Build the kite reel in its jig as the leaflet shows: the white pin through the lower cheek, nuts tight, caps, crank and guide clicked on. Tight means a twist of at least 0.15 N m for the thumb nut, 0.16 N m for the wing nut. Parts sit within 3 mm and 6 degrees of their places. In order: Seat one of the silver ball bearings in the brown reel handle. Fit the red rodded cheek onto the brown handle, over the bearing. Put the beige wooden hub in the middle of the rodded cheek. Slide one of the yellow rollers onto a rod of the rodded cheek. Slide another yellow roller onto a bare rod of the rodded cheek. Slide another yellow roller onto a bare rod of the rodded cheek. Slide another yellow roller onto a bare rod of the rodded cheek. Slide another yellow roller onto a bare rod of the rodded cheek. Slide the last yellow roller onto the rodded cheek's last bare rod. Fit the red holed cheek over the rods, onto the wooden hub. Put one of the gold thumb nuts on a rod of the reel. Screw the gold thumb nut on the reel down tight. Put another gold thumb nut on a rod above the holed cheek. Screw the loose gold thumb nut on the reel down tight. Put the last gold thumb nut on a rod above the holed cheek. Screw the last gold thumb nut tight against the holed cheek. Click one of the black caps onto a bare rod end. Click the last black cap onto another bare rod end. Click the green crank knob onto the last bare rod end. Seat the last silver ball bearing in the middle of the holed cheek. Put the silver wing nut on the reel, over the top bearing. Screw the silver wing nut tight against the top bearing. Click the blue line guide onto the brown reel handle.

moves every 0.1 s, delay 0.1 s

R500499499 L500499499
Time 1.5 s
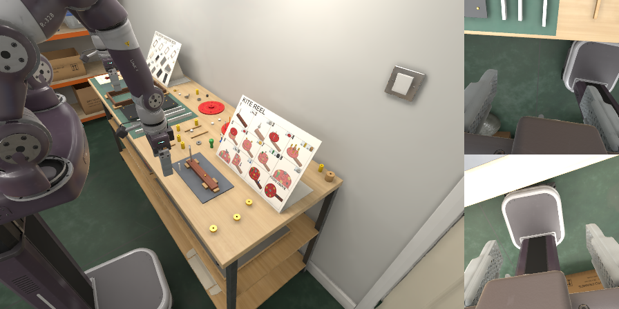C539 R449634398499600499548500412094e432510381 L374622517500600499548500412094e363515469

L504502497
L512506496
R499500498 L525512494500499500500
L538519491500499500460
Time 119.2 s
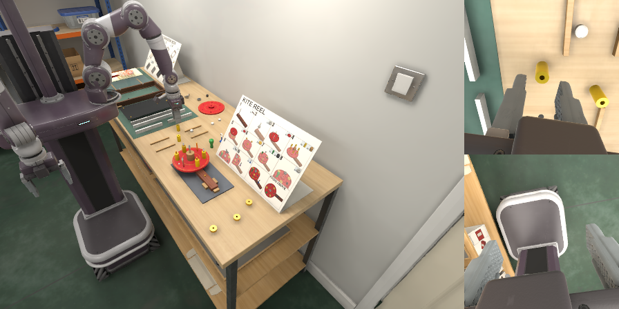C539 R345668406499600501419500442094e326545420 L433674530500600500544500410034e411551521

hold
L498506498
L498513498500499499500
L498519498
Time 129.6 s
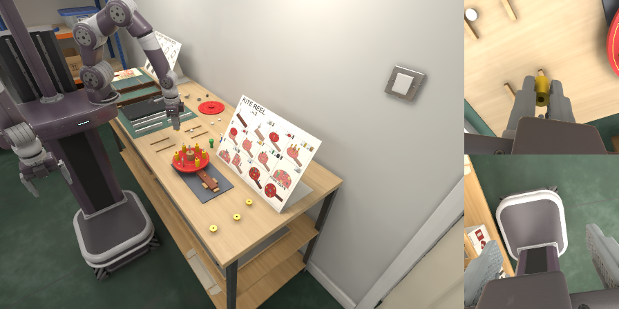C539 R345668405499600500419499442094e326545420 L441661493501600501496501400016e407543495

L516490440499518500500
L515491439499518500500
L515491439499518500500
L515491441498517500500
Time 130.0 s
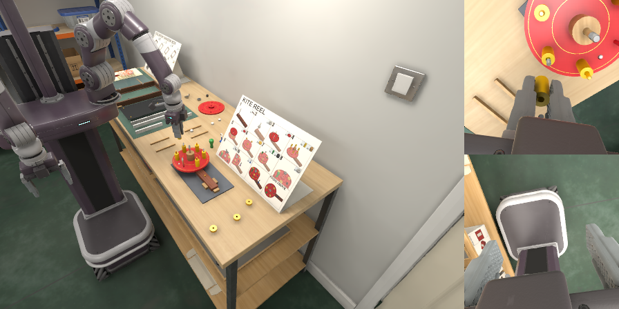C539 R345668405499600500419499442094e326545420 L448658471501600501473501404016e408544485

L513493449498513500500
L510497459499509499500
L506503474499506499500
L503507488499504499500
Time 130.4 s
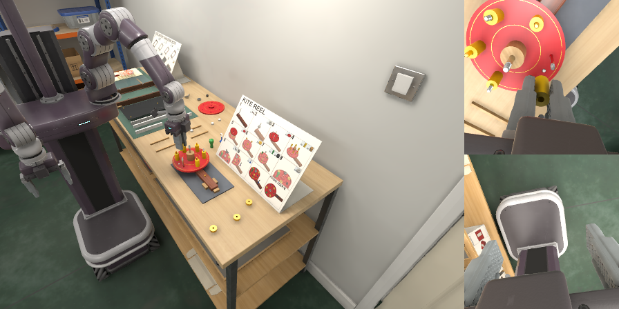C539 R345668405499600500419499442094e326545420 L454656449501600501454501411016e411549474

L501506496
hold
hold
hold
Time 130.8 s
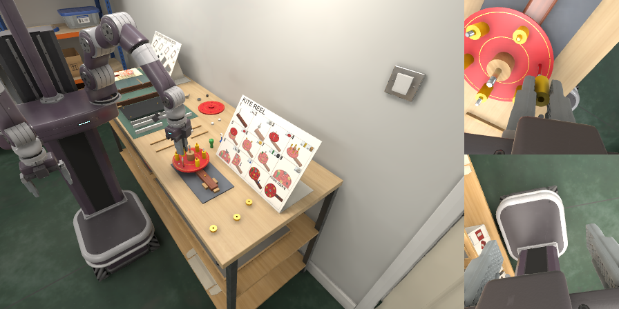C539 R345668405499600501419500442094e326545420 L455658445502600500451501413016e412551472

L496504503
L494509505500500501500
L495508504
L498506501
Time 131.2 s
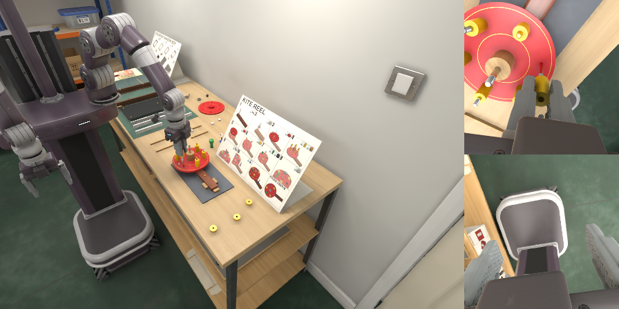C539 R345668405499600501419500442094e326545420 L453661446501600500451500413016e413553472

L499507500
L499509500
L499509500
L499509501
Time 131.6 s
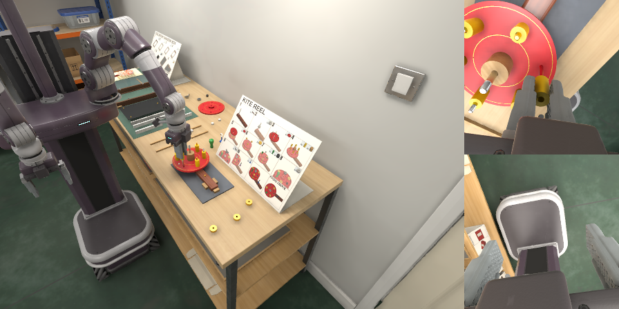C539 R345668405499600501419500442094e326545420 L453665446500600500451500413016e414555471

L498505501
hold
L499499500
hold
L499500500
L499504500
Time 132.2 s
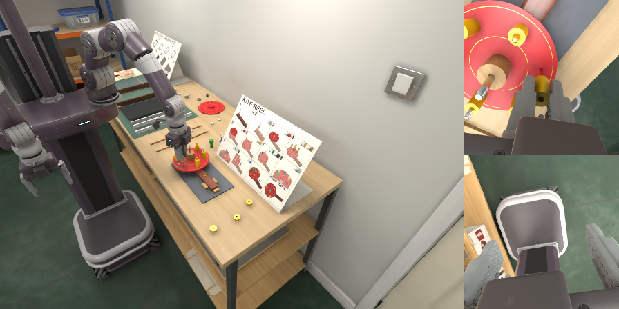C539 R345668405499600501419500442094e326545420 L453667446501600500451500413016e415556471

L499509500
L499514500
L499517500
L499513500
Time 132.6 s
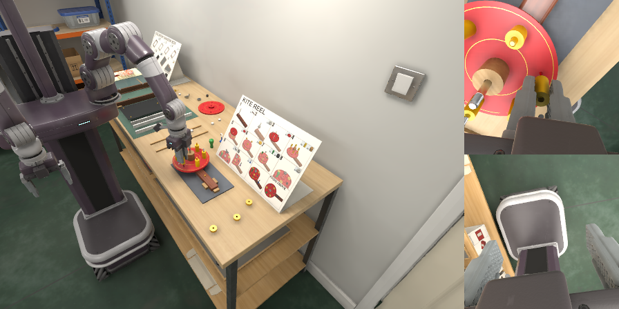C539 R345668405499600501419500442094e326545420 L453672446500600500451500413016e417560469

L499508501
hold
hold
hold
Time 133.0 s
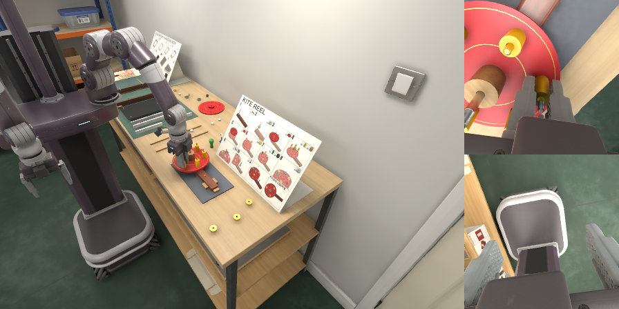C539 R345668405499600501419500442094e326545420 L453675446501600500451500413016e418562469

L499499500500500500514
L499499500500500500510
hold
hold
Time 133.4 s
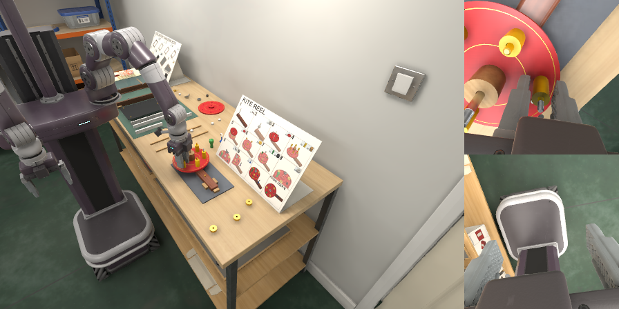C539 R345668405499600501419500442094e326545420 L453675446500600500451500413026e418562469

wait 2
L499489500
L499477500
L498459501
L499448504500499500500
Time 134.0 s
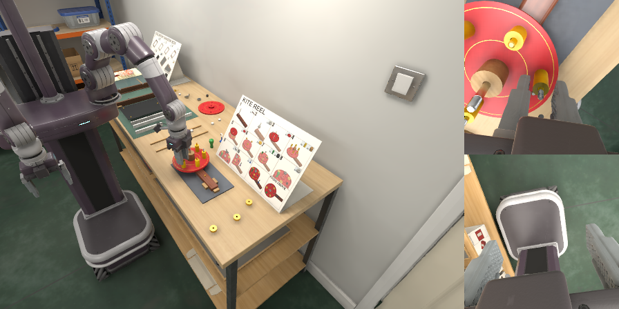C539 R345668405499600501419499442094e326545420 L453666446501600500451500413026e414555471

L501455520500496499500
L504470538500493499500
L507488553500490499500
L509502561500488499525
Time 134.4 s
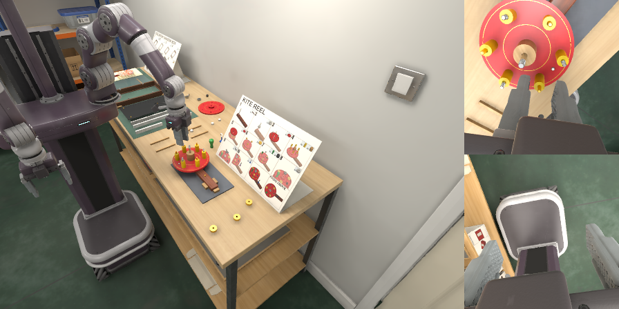C539 R345668405499600501419500442094e326545420 L455652457503600499458500409026e409546479

L509508564500487499500
L508509564500486499500
L508508564500485498500
L508508564501485498500
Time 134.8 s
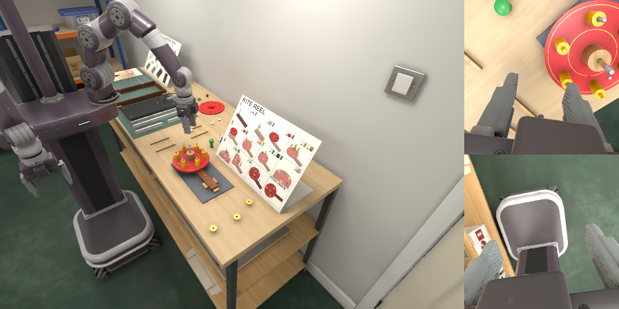C539 R345668405499600501419500442094e326545420 L459656488505600498480499402051e412545496

L508508564501484498500
L508509564501483497500
L508508565501483497500
L507508565502483498500
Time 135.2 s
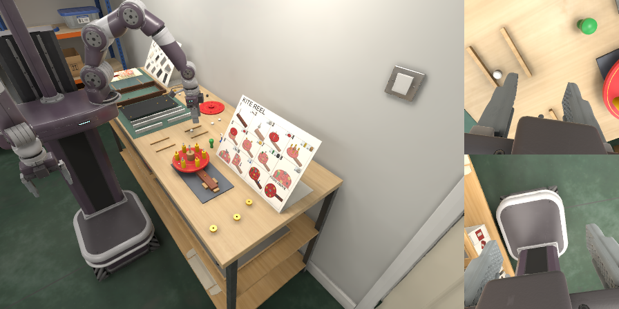C539 R345668405499600501419500442094e326545420 L463660515508600499504499400051e415548510

L507508565502483498500
L508508565502483497500
L508508565502483497500
L507508565502484498500
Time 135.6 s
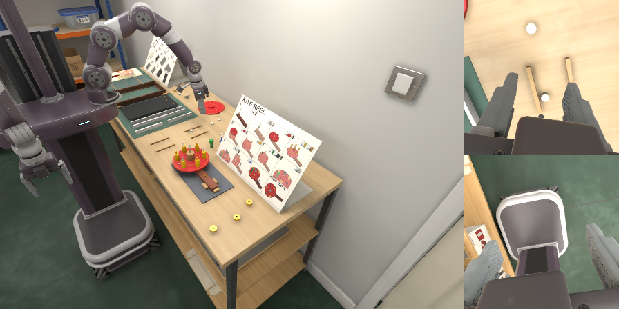C539 R345668406499600501419500442094e326545420 L466663540511599502526499403051e418552521

L508508565502485498500
L508508565502486498500
L507508565502486498500
L507508563502487498500
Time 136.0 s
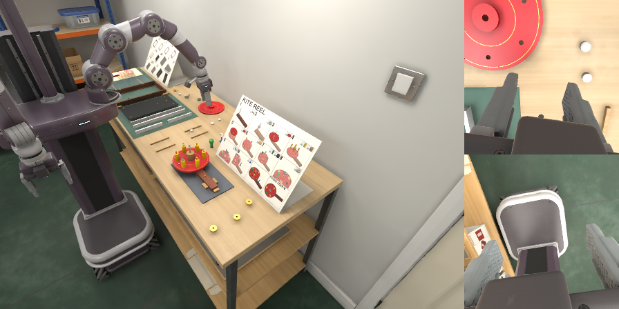C539 R345668406499600501419500442094e326545420 L470667567512599505546499411051e420561535

L506509555502490498500
L505510545502492498500
L503511529502495499500
L501511514501497499500
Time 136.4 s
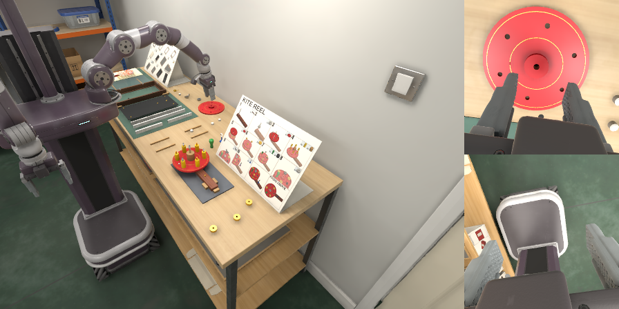C539 R345667406499600500419500442094e325545420 L473673590512599508558500419051e422575549

hold
L499501501
hold
hold
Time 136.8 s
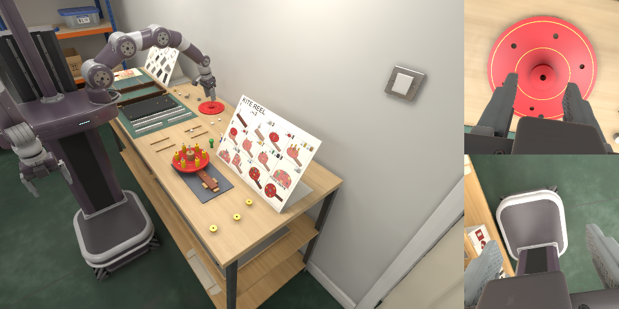C539 R345668406499600501419500442094e326545420 L473674591513599509559499420051e422577550

L500507498
L501514497
L502521498
L502525500
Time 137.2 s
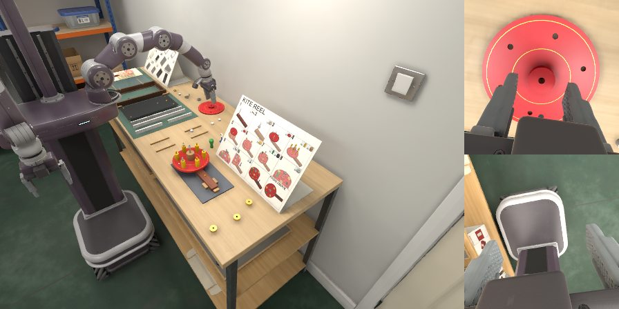C539 R345668406499600501419500442094e326545420 L473680590513599509559500420051e423581550

L501521501
L499512500
L499504500501500500500
hold
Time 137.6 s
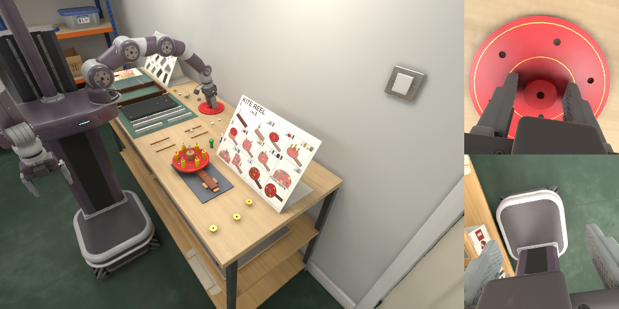C539 R345668406499600500419500442094e326545420 L474687591513599509559500420051e424587551

hold
L499499500500500500460
L499499500500500500460
L499499499500500500460
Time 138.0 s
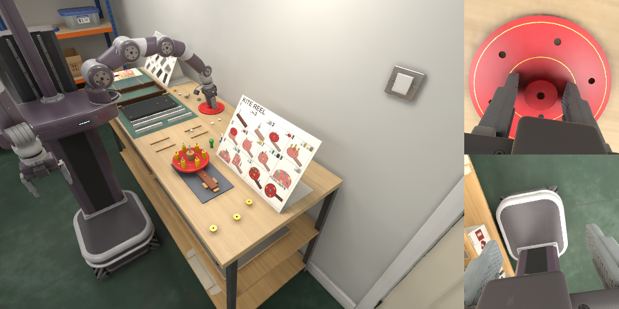C539 R345668406499600501419499442094e326545420 L474687591512599510559500419036e424587551

L499499499500500500490
L499499499500500500490
L499499500500500499490
hold
hold
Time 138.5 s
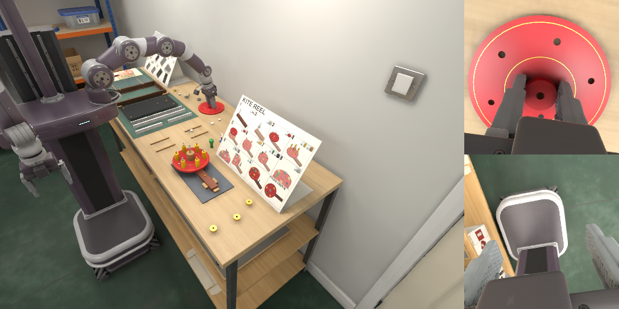C539 R345668406499600501419499442094e326545420 L474687591513599510559500419035e424587551

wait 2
L499489499
L499478498500501500500
L499464492500503500500
L497456482500505500500
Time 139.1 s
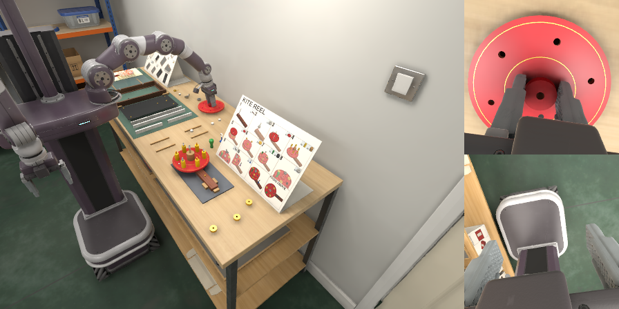C539 R345668406499600500419499442094e326545420 L474681590513599510558500419035e423579549

L495464464500509500500
L494479446499514501500
L493487439499517501500
L493488438499518501500
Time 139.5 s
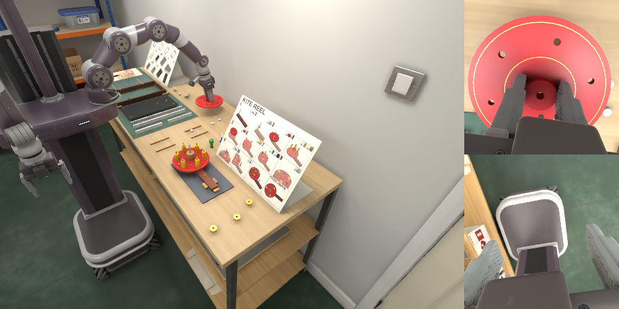C539 R345668406499600500419499442094e326545420 L472668573515599508544500410035e420563538

L493489438499519501500
L492489437499520500500
L492489437499522500500
L492488438499522500500
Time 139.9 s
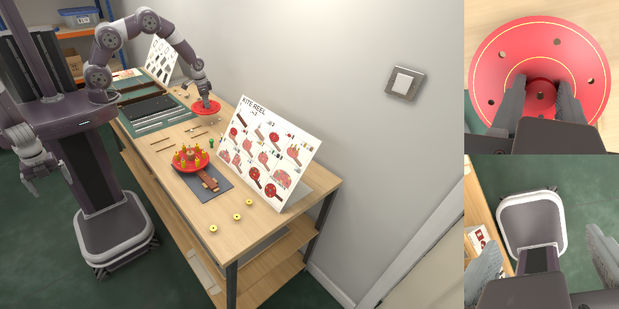C539 R345668406499600500419499442094e326545420 L469664546516599503517501401035e417554524

L492488438499522500500
L492489437499523500500
L492489437499523501500
L492489437499523501500
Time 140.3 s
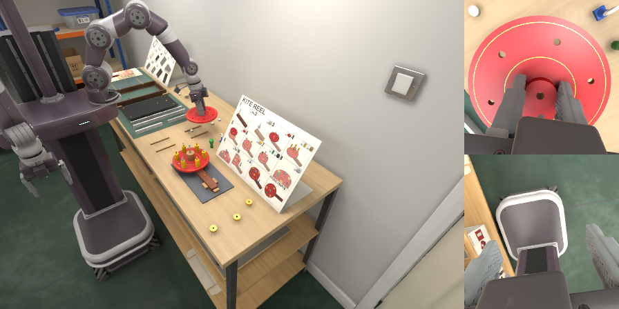C539 R345668405499600500419499442094e326545420 L467660522516599499487501401035e415549514

L492489438499522500500
L491489438499521500500
L492488438499521500500
L492488437499520500500
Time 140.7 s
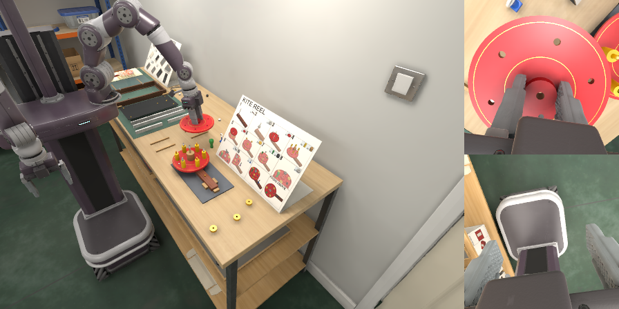C539 R345668405499600500419499442094e326545420 L464655492514599493453501412035e411544498

L491488438499518500500
L492489440499516500500
L493496449499513500500
L494503461499509500500
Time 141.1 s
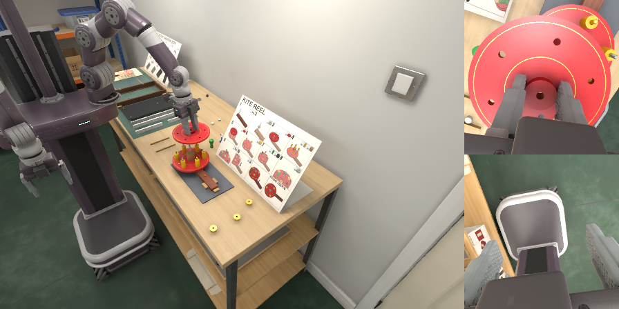C539 R345668405499600501419499442094e326545420 L461651466512599490432501427035e409544487

L496508478498505500500
L498510493
L499506499
L499501500
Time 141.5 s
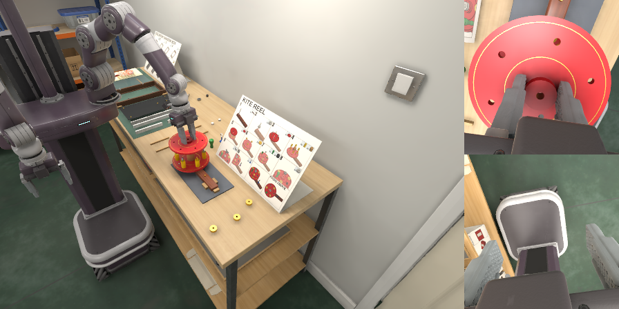C539 R345668405499600501419500442094e326545420 L460655459511599488428500431035e410546484

hold
hold
L499499500500501499500
L500500500
L500502500
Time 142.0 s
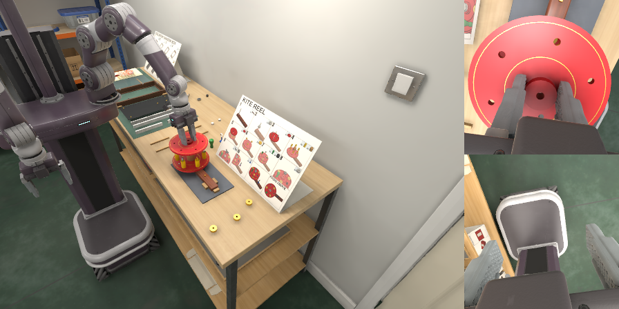C539 R345668405499600501419500442094e326545420 L460656458511599488427500432035e410547484

L499503501
L499506501
L499507500
L499504500
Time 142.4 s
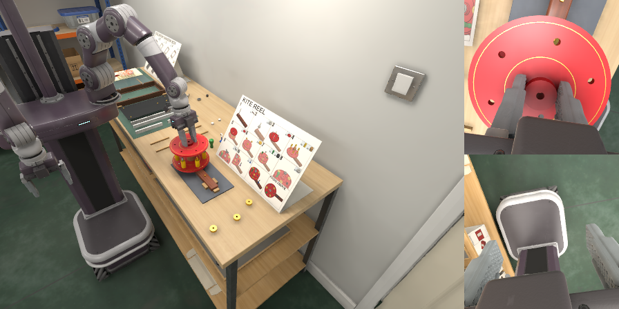C539 R345668405499600501419500442094e326545420 L460659459512599488427500432035e412549483

hold
hold
L498502500
L498505500
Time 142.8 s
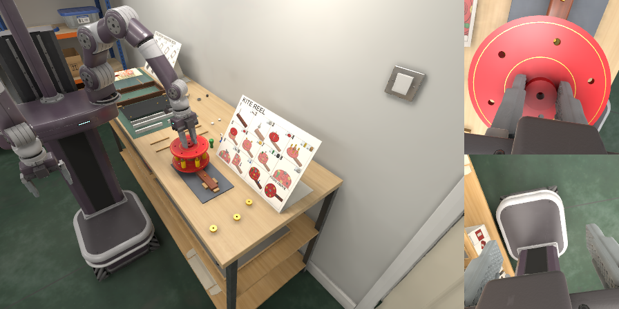C539 R345668405499600501419500442094e326545420 L460660459512599488427500432035e412549483

L499506500
L499505501
L498502501
hold
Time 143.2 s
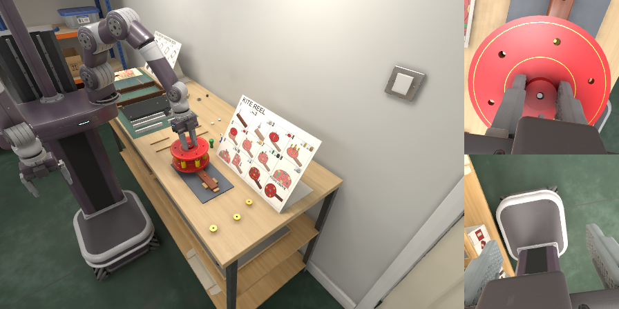C539 R345668405499600501419500442094e326545420 L460662458512598488427500432035e413550482

hold
L498499501
L498496501
hold
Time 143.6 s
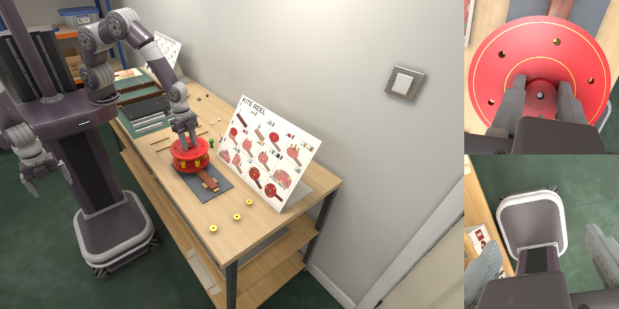C539 R345668405499600501419500442094e326545420 L460662459512599488427500432035e413550482

hold
L499500500
L499502500
L499502500
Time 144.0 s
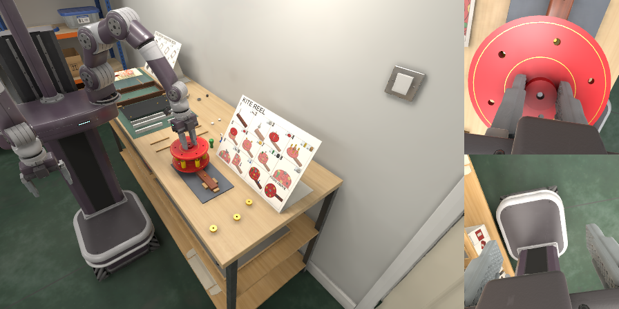C539 R345668405499600501419500442094e326545420 L460662459512599488427500432035e413550482

L499501501
L499500501
hold
hold
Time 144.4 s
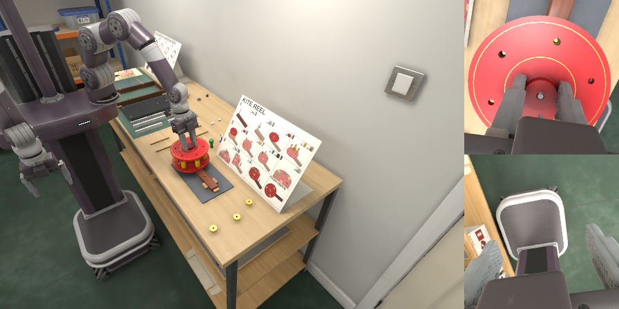C539 R345668405499600501419500442094e326545420 L460663459512599488427500432035e414551482

L499501500
L499504500
L499505500
L498504500
hold
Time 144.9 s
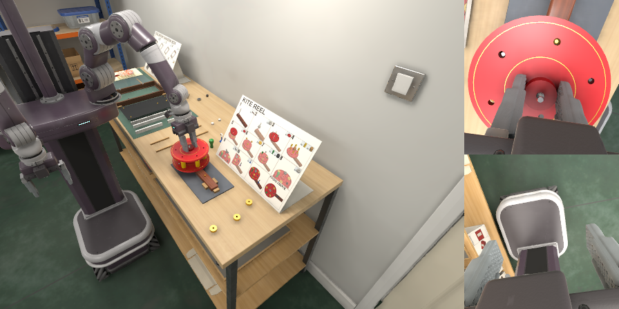C539 R345668405499600501419500442094e326545420 L460665459512599488427500432035e415552482

hold
hold
L499501500
L499504500
L499504501
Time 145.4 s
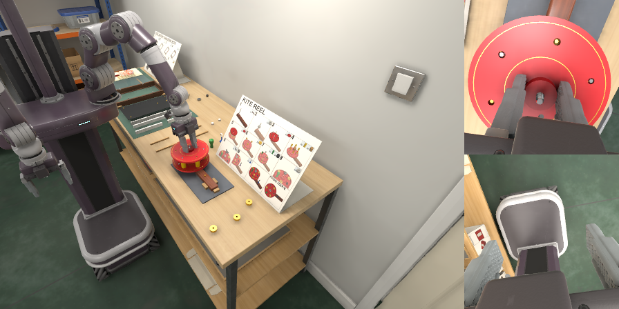C539 R345668405499600501419500442094e326545420 L460666459512599488427500432035e415553482

L499503501
hold
hold
hold
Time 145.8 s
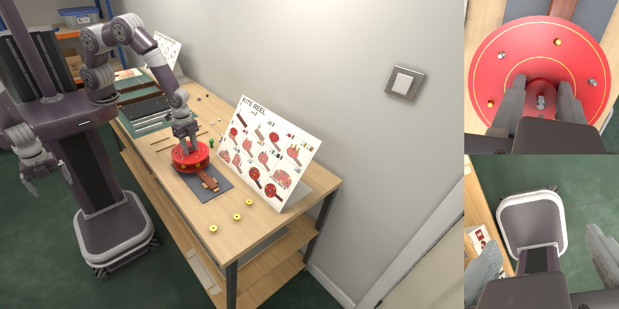C539 R345668405499600501419500442094e326545420 L460668459512599488427500432035e416554481

L498499500500500500514
L498499500500500500513
hold
hold
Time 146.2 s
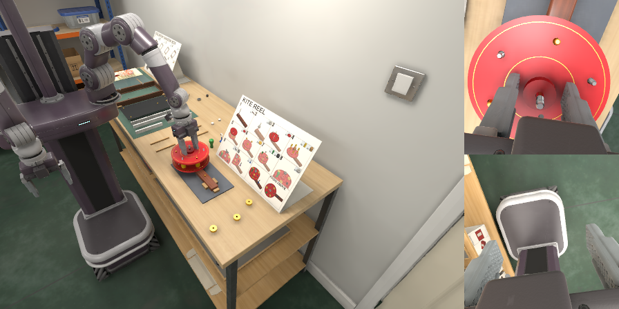C539 R345668405499600501419500442094e326545420 L460668459512599488427500432048e416554481

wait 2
L499491500
L499481500
L499472500
L499468501500500500493
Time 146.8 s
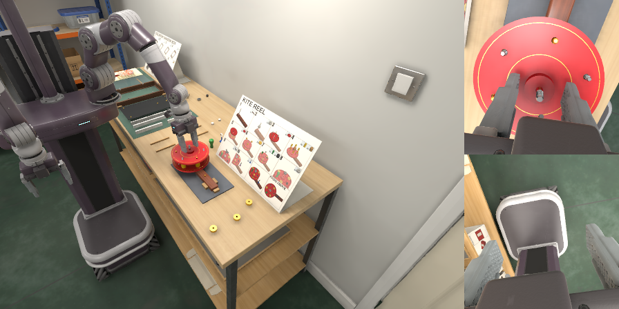C539 R345668405499600501419499442094e326545420 L460661459512599488427500432048e413550483

L499474501
L499483500
L500492499
L499497500
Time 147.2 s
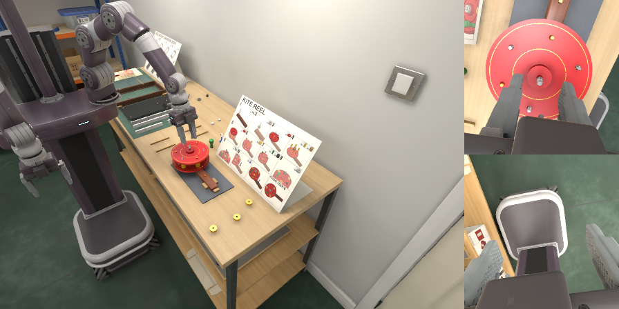C539 R345668405499600501419500442094e326545420 L460653459512599488427500432041e409545484

hold
hold
hold
B506499500
B515497500
